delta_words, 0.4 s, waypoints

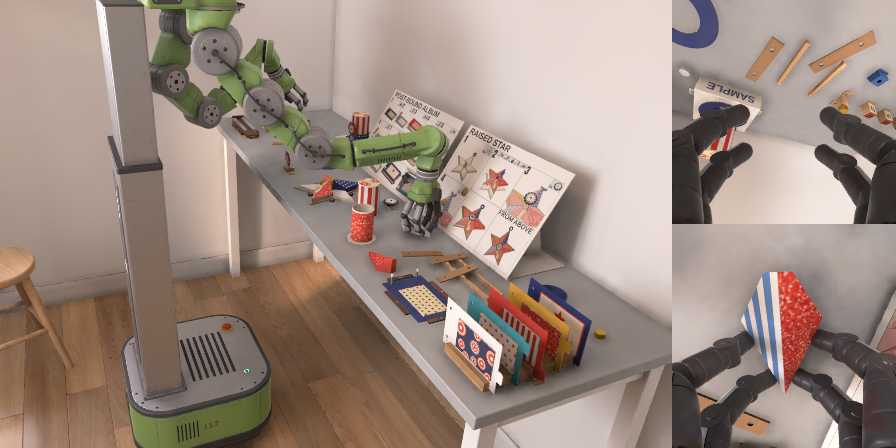R 269 738 1488, 0 100 0, 79 0 61, 42, tips 18 -30 146, 18 28 146, -18 13 146, -18 -13 146. L -130 579 2145, 38 82 42, -77 4 63, 56, tips 18 36 147, 18 -36 147, -18 -35 147, -18 36 147. Base. Camera 763, 2 44 90, 100 -4 0

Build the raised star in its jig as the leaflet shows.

R right 1 up 28 tipaway 0 close 15t500508498i500487497m500487495r500513495 L right 0 open 1i500500500m500501500r500500500 B500500500
